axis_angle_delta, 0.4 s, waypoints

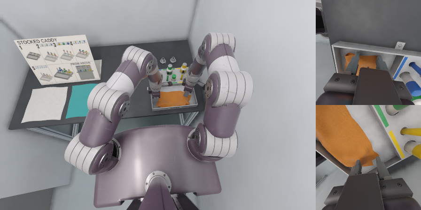R 433 -245 51, 0 1 -100, 89 -45 -1, 45. L 428 -36 28, 0 0 -100, 100 -4 0, 50. Base. Head -6 66. Camera 3 -8 854, 40 -4 -91, -10 -100 0

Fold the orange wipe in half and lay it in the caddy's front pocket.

right position: -0.3 -0.1 -0.6; rotation: 0.00 -0.02 1.00 15.9; gripper: 4.5
left position: 0.0 -0.1 0.0; rotation: -0.32 0.11 0.94 1.3
base: 0.0 0.0 0.0
